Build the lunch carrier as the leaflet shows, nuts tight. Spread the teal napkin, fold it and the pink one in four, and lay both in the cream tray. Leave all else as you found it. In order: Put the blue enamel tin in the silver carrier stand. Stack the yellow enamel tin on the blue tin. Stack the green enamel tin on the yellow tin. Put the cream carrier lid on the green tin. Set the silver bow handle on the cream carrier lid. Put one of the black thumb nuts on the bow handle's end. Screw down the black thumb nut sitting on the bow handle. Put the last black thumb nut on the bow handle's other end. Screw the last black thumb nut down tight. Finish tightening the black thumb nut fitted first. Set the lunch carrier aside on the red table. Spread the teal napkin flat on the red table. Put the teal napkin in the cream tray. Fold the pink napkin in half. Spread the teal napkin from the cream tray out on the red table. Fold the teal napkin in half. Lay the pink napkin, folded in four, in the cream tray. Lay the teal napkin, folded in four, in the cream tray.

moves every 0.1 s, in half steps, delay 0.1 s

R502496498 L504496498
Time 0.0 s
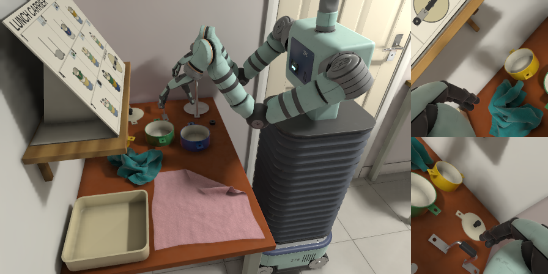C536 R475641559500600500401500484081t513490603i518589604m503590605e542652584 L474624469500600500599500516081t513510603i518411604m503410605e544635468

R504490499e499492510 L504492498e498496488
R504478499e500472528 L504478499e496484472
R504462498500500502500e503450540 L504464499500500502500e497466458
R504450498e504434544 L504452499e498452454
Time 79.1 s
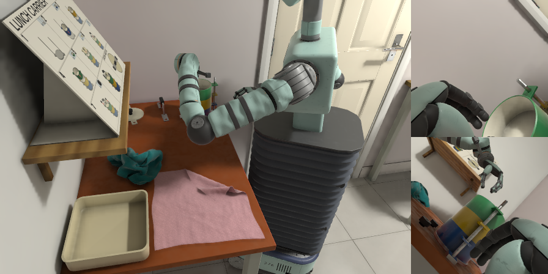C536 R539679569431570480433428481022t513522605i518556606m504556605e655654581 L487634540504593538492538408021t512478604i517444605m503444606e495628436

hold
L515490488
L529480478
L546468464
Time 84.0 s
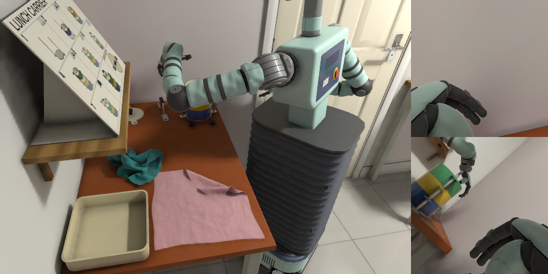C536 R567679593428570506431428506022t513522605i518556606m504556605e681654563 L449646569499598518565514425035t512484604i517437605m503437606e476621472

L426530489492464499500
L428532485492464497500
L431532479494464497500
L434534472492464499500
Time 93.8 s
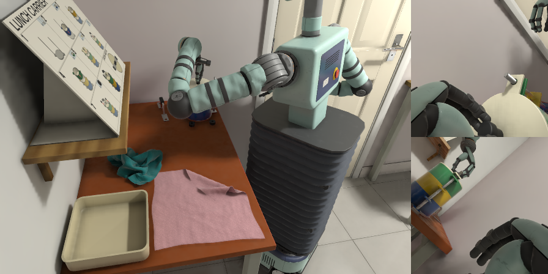C536 R567679593428570506431428506022t513522605i518556606m504556605e681654563 L490641554497600505475504403015t513476604i518449605m503448606e478622462

hold
L502496500t500492498i499505498m500504498
Lt500499500i500501500m500501500
Lt500501500i500499500m500499500
Lt500501500i500498500m500498500
Lt500502500i500498500m500497500
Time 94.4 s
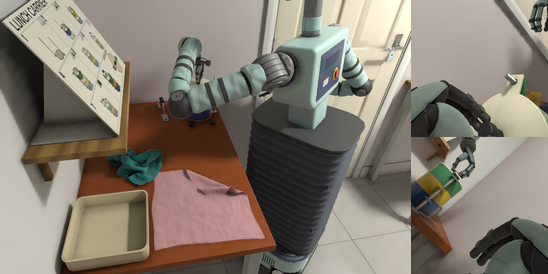C536 R567679593428570506431428506022t513522605i518556606m504556605e681654563 L490641555497600505475504403019t513478605i518447606m503447606e478622462

Lt500502500i500497500m500497500
Lt500508500i500491500m500490499
Lt500507500i500491500
Lt500504500
hold
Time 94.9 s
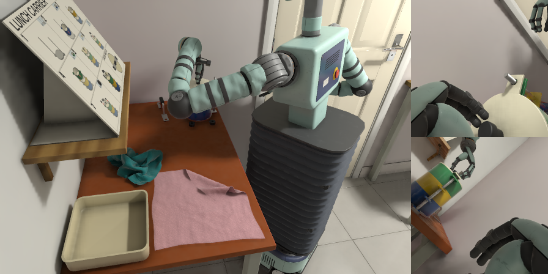C536 R567679593428570506431428506022t513522605i518556606m504556605e681654563 L490641555497600505475504403032t513484605i518440606m503439606e478622462

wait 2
L502496500
Lm500501500
L502486498
L502472498
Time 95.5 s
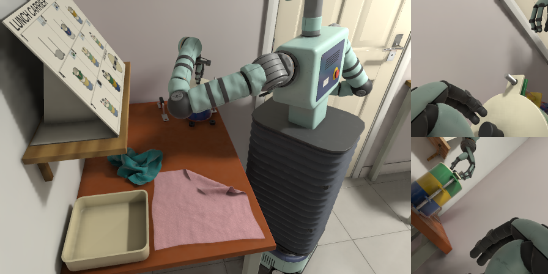C536 R567679593428570506431428506022t513522605i518556606m504556605e681654563 L490641555497600505475504403035t513484605i518437606m503436605e477622462

L502462500
L502458500
L502468498
L502484498e498500502
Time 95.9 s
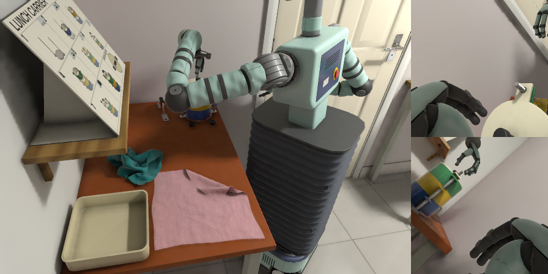C536 R567679593428570506431428506022t513522605i518556606m504556605e681654563 L490633555497600505475504403035t513484605i518437606m503437605e476617463

hold
hold
hold
L505480495502494498500t500498500i500502500m500501500
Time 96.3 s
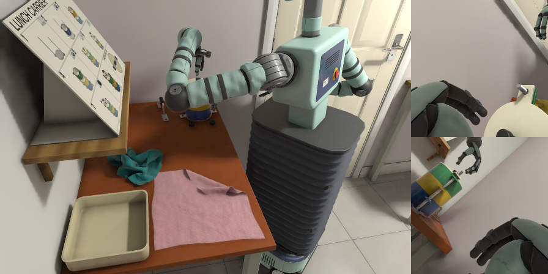C536 R567679593428570506431428506022t513522605i518556606m504556605e681654563 L490632554497600505475504403035t513484605i518437606m503437605e476617463

L509462491499486496500t500492499i499505499m500503499
L510440487499476494500t500498500i500502500m500501500
L514422482499470492500t500492499i500506499m500503500
L516414480499468490500t500501500i500500501m500501500
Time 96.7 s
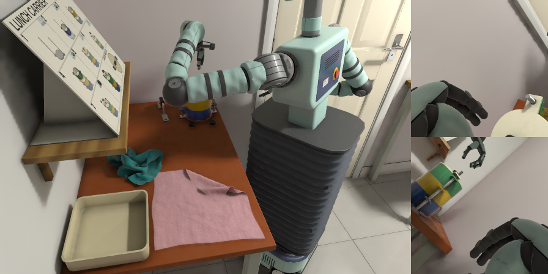C536 R567679593428570506431428506022t513522605i518556606m504556605e681654563 L492623552500600505488505401028t513480604i518440605m503439605e475610462

L516410480499466490500i500499500
L517410478499464490500i500498500
L515410478499464490500e505430489
L508416481499464490500t500501500
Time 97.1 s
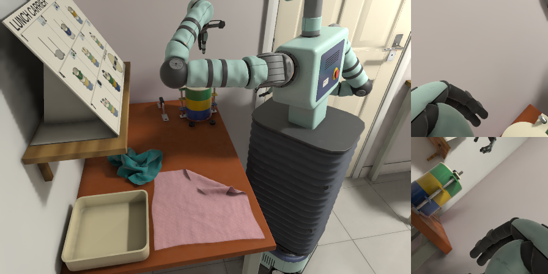C536 R567679593428570506431428506022t513522605i518556606m504556605e681654563 L495603548506600505515504401028t513481604i518440605m503440605e474593459

L496428486499464490500
L477444493499464490500
L457458497499466490500
L438474504499466490500
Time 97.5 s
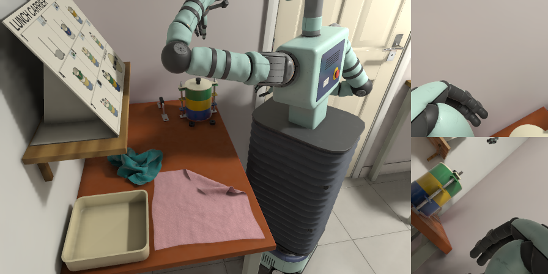C536 R567679593428570506431428506022t513522605i518556606m504556605e681654563 L492589546512599506542501409029t513481604i518440605m503440605e476580458

L423488510501464492500
L415498513501464492500
L417504513499464492500
L427518513499464492500
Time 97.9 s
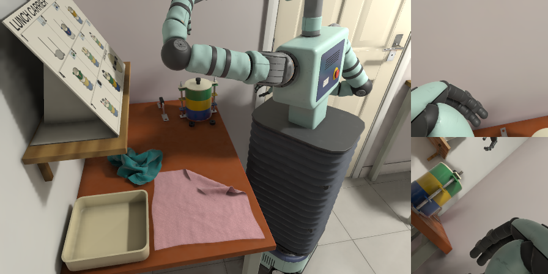C536 R567679593428570506431428506022t513522605i518556606m504556605e681654563 L475587548518598510564496423029t513481604i518440605m503440605e476578459

L437532514499464492500
L449550515499464492500
L462566515499464492500
L472578514499466492500
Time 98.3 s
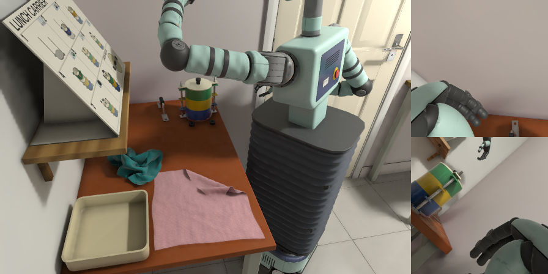C536 R567679593428570506431428506022t513522605i518556606m504556605e681654563 L462596551522597514582490444029t513481604i518440605m503440605e475580462

L477584513499466492500e492538513
L479586513499464492500
L479586513499464492500
L481584512499464492500
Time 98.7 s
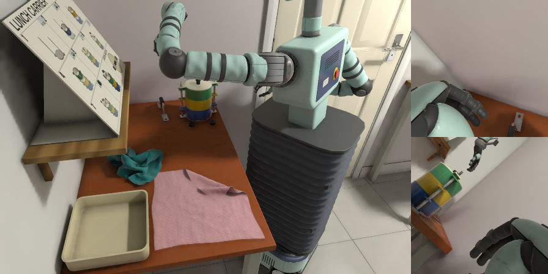C536 R567679593428570506431428506022t513522605i518556606m504556605e681654563 L456615554524595520593483468029t513481604i518440605m503440605e473587465

L481584512499464492500
L479584513499466492500
L479586513499466490500
L479584513499464490500
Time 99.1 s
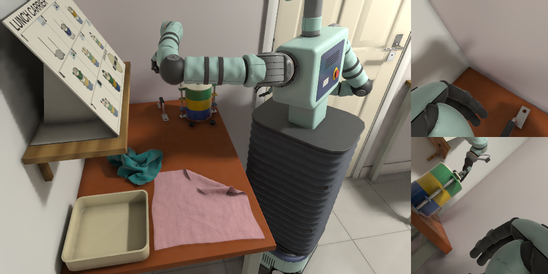C536 R567679593428570506431428506022t513522605i518556606m504556605e681654563 L451635557525594525597476494029t513481604i518440605m503440605e472594470

L479584513499464492500
L481580512499466494500
L483572510499470494500
L487554508499476494500
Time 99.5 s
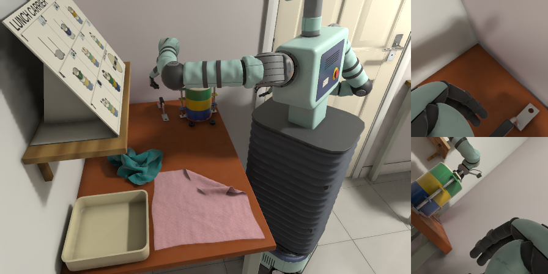C536 R567679593428570506431428506022t513522605i518556606m504556605e681654563 L447651560524592530594470517029t513481604i518440605m503440605e472603477

L493534505499484496500
L498514500
hold
hold
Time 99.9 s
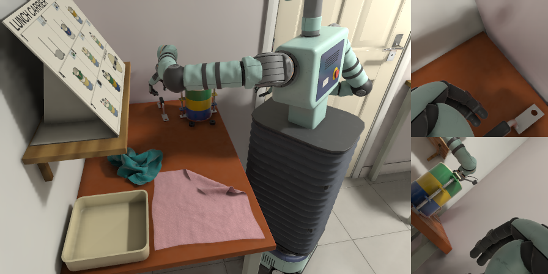C536 R567679593428570506431428506022t513522605i518556606m504556605e681654563 L445660562523592533590467529029t512481604i518440605m503440605e473607481

hold
L502514500
L502532500
L502540500500498500500
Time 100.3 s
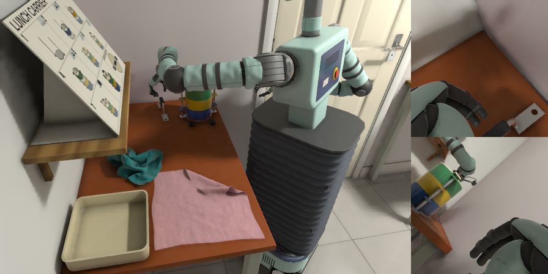C536 R567679593428570506431428506022t513522605i518556606m504556605e681654563 L445663562523592533590467528029t513481604i518440605m503440605e473608481

L502540500
L502534498
L502524498
L502510500
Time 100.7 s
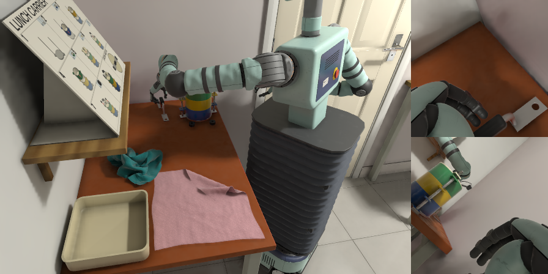C536 R567679593428570506431428506022t513522605i518556606m504556605e681654563 L445672562523592533590467529029t512481604i518440605m503440605e474613482

L502502500
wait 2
Lt500498500i500502500m500502500
Lt500496500i500504500m500504500
Lt500496500i500504500
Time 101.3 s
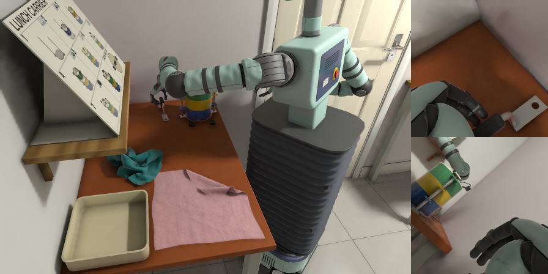C536 R567679593428570506431428506022t513522605i518556606m504556605e681654563 L445673562523592533590467529028t513481604i518440605m503440605e474614482

Lt500496500i500504500m500504500
Lt500496500i500504500m500504500
Li500504500m500504500
Lt500497500i500505500m500502500
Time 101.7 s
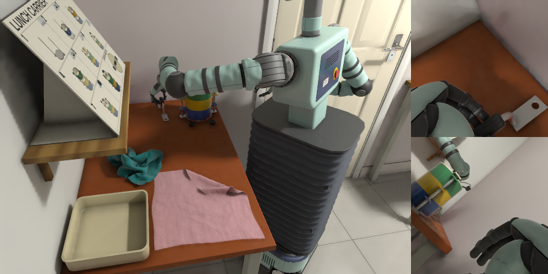C536 R567679593428570506431428506022t513522605i518556606m504556605e681654563 L445673562523592533590467529018t513476604i518446605m503445605e474614482

Lt500501500i500505500m500499500
Lt500499500i500501500m500501500
Lt501492498i500503498m500503499
Lt501485495i499506497m501505498
